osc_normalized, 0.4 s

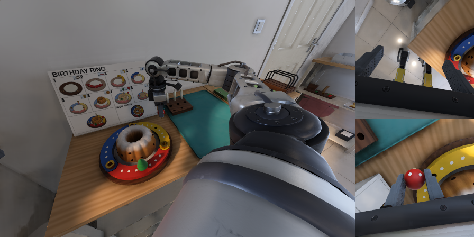R 421 -392 95, 0 -1 -100, -75 66 -1, 35. L 465 91 235, 0 0 -100, 0 -100 0, 110. Base. Head -54 40. Camera 89 -69 438, 45 -62 -64, -81 -58 0

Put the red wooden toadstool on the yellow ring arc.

[-0.040, 0.283, -0.091, 0.000, 0.000, 0.000, 0.46, 0.000, 0.000, 0.000, 0.000, 0.000, 0.000, -1.00, 0.000, 0.000, 0.000, 0.000, 0.000]
